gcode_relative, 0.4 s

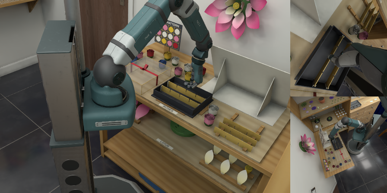R 458 290 95, -44 43 -79, 28 -77 -58, 0, tips 50 49 116, 20 45 120, 5 46 118. Base. Camera 38 -822 859, 15 79 -59, 99 -15 5

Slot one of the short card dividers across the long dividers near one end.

G91 G1 X3.1 Y-5.0 Z10.9
M100 (thumb) -2.7 -0.1 0.5
